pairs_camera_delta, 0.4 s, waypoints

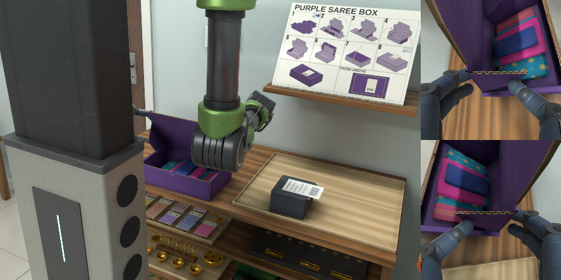R 32 29 1305, -39 27 88, 27 -88 39, 46, tips 0 -32 145, 12 31 147, -12 30 146. L -208 -27 1413, 76 54 36, -44 84 -32, 46, tips 0 32 145, 12 -31 147, -12 -31 147. Base. Camera 715, 3 -91 -41

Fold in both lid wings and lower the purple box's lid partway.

R: position x=-6 y=+38 z=+0 rotation rx=+0.3 ry=-6.6 rz=-14.6 grip=-3 thumb thumb_x=+0 thumb_y=+1 thumb_z=+1 index index_x=+0 index_y=-4 index_z=-1 middle middle_x=+0 middle_y=+0 middle_z=+0 | L: position x=-11 y=+36 z=+5 rotation rx=+8.3 ry=+8.5 rz=+10.7 grip=-1 thumb thumb_x=+0 thumb_y=+0 thumb_z=+0 index index_x=+0 index_y=+1 index_z=+0 middle middle_x=+0 middle_y=+0 middle_z=+0 | base forward=+0 left=+1 turn_left=+0.0
